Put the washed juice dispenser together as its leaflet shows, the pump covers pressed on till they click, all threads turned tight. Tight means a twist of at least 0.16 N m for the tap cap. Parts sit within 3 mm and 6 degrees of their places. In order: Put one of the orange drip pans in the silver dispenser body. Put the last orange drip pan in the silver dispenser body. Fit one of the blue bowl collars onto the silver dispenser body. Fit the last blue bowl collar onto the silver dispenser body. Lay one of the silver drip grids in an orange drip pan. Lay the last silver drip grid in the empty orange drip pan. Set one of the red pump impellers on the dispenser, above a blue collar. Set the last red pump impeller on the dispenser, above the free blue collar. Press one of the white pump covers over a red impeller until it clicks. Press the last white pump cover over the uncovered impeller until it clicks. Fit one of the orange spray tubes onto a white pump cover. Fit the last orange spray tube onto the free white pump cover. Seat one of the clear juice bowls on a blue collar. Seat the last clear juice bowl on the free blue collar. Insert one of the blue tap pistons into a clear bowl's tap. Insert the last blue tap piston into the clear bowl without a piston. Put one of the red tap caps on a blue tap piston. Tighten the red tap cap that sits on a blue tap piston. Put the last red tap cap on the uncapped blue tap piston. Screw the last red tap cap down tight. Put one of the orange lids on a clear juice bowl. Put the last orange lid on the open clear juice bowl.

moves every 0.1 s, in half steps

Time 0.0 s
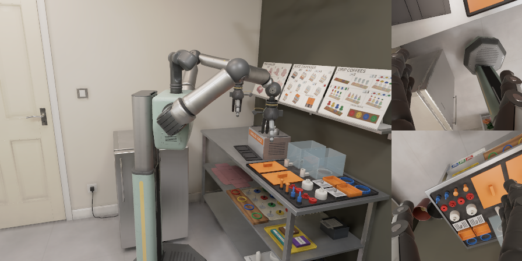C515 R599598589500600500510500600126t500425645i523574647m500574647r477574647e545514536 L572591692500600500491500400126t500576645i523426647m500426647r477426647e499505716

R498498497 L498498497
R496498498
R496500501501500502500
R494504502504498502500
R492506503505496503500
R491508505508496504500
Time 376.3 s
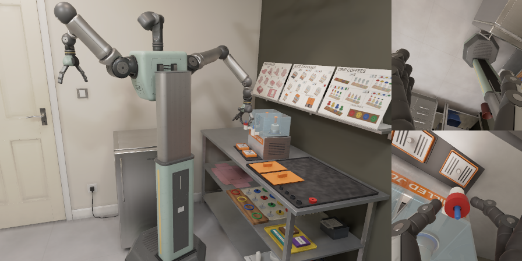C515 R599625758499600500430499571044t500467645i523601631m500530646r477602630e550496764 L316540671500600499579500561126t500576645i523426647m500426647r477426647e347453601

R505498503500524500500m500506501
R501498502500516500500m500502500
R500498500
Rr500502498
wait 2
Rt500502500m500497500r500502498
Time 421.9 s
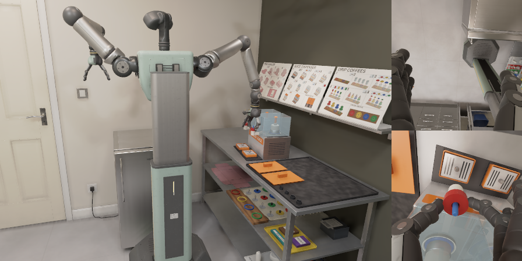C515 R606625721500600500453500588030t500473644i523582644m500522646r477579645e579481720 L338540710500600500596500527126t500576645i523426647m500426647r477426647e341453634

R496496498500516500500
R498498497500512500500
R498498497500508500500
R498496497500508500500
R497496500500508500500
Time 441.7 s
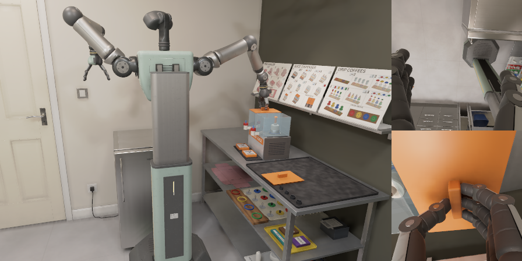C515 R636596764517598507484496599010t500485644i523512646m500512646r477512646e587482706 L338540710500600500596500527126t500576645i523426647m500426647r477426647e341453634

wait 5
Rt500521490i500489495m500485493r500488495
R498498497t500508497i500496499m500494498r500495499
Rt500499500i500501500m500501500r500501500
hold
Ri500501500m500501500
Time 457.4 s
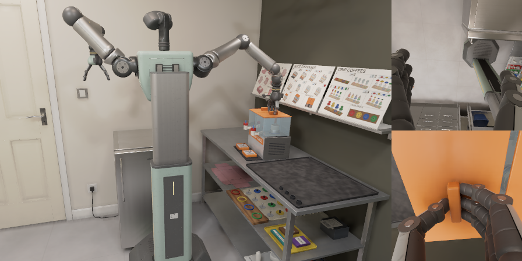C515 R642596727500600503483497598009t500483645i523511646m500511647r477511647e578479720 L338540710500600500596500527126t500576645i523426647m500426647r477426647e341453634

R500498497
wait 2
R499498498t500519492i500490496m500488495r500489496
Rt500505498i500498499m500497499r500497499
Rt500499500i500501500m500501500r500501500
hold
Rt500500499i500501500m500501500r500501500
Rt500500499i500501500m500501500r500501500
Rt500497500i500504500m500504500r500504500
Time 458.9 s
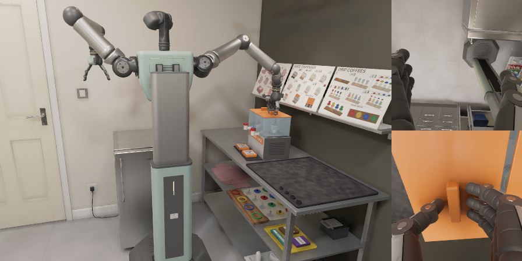C515 R642597727500600503483497598032t500473645i523522647m500523646r477523646e578479720 L338540710500600500596500527126t500576645i523426647m500426647r477426647e341453634

hold
hold
hold
R498484497t500498500i500504500m500503500r500503500
R498468497t500494500i500507500m500507500r500507500
R495454497t500490500i500510500m500510500r500510500
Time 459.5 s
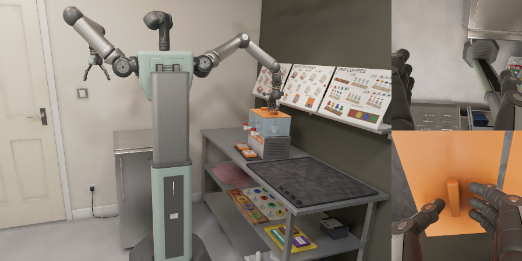C515 R642593727500600503483497599034t500473645i523525647m500525646r477525646e577477719 L338540710500600500596500527126t500576645i523426647m500426647r477426647e341453634

R488446494t500488500i500511500m500511500r500512500
R477430490t500487500i500512500m500512500r500512500
R467416488t500488500i500512500m500511500r500511500e453444504
R460404485r500508500e444440504
R460404485i500505500e441440496
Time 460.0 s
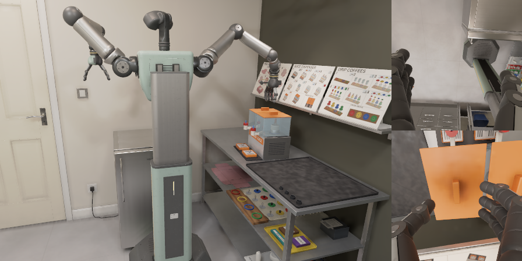C515 R636574725500600503483497599065t500458645i523541647m500541646r477541646e566464719 L338540710500600500596501527126t500576645i523426647m500426647r477426647e341453634

R463412486e447446491
R469422486e453468509
R477442490m500501500e464504539
R485462494e479524550
R493478498e490520533
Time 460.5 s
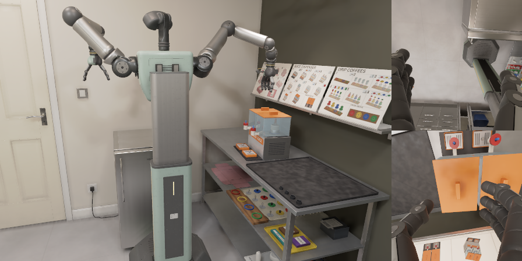C515 R628555722500600502483498599069t500456645i523543647m500543646r477543646e555459725 L338540710500600500596500527126t500576645i523426647m500426647r477426647e341453634

R498492497e499508511
hold
hold
hold
hold
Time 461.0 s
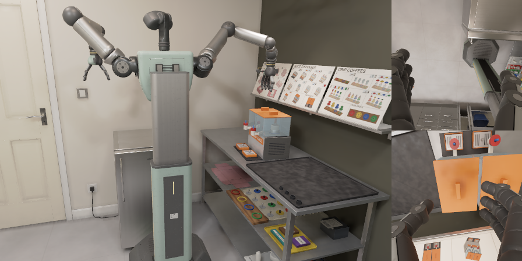C515 R628554722500600503483497598069t500456645i523543647m500543646r477543646e555460726 L338540710500600500596500527126t500576645i523426647m500426647r477426647e341453634

hold
hold
hold
R500498497
hold
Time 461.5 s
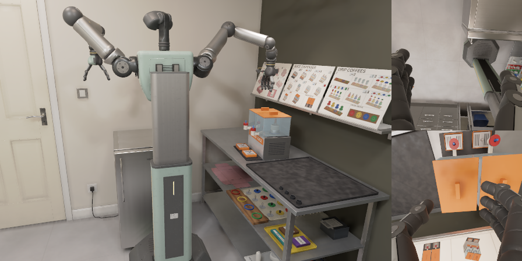C515 R628554723500600503483497598069t500456645i523543647m500543646r477543646e555460726 L338540710500600500596500527126t500576645i523426647m500426647r477426647e341453634

hold
hold
hold
hold
hold
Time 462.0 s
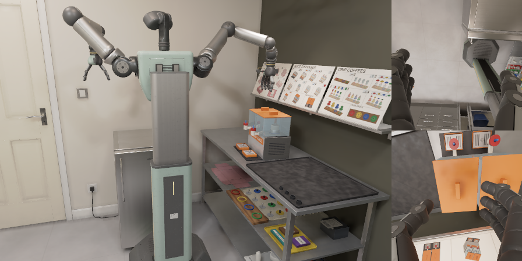C515 R628554723500600503483497598069t500456645i523543647m500543646r477543646e555460726 L338540710500600500596500527126t500576645i523426647m500426647r477426647e341453634

hold
hold
hold
hold
hold
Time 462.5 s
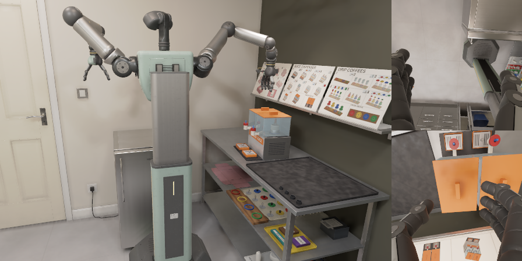C515 R628554723500600503483497598069t500456645i523543647m500543646r477543646e555460726 L338540710500600500596500527126t500576645i523426647m500426647r477426647e341453634

done
